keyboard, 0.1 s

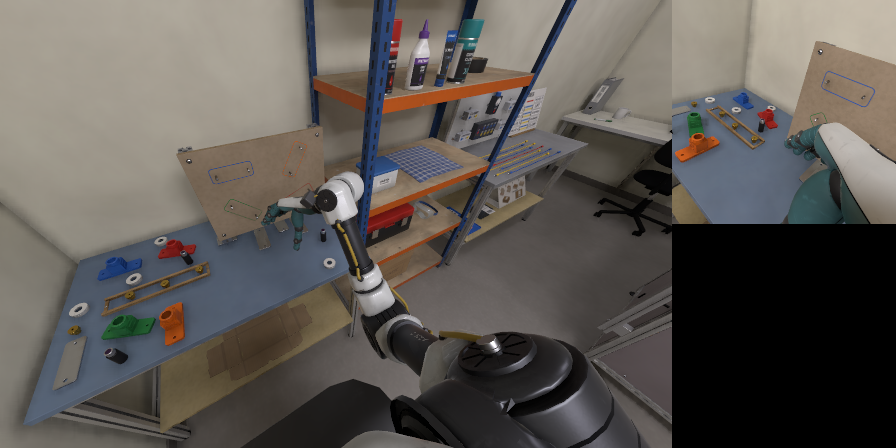R -148 423 429, -41 88 -24, -78 -20 60, 96, tips 15 -12 123, 21 106 124, 4 106 125, -13 107 121, -28 103 103. Base. Head -30 42. Camera 1544, 0 67 74, 100 0 0

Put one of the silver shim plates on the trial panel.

> middle -1 -7 0 ring -1 -2 0
